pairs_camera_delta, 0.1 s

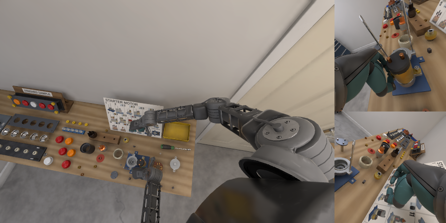R -198 133 882, 0 43 90, -100 -3 1, 5, tips 18 32 106, 18 62 108, 6 43 74, -10 40 66. L -180 390 878, -2 28 96, 99 -9 4, 4, tips 17 -33 106, 19 -61 108, 6 -45 66, -10 -41 59. Base. Camera 1027, 0 -43 -90

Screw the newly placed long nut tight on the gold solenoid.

R: grip=+1 thumb thumb_x=+0 thumb_y=+0 thumb_z=+0 index index_x=+0 index_y=+0 index_z=+0 middle middle_x=+0 middle_y=+0 middle_z=+0 ring ring_x=+0 ring_y=+0 ring_z=+0 | L: position x=+0 y=+0 z=+0 grip=+1 thumb thumb_x=+1 thumb_y=+1 thumb_z=+0 index index_x=-1 index_y=+1 index_z=+0 middle middle_x=+0 middle_y=+0 middle_z=+2 ring ring_x=+0 ring_y=+0 ring_z=+2 | base forward=+0 left=+0 turn_left=+0.0
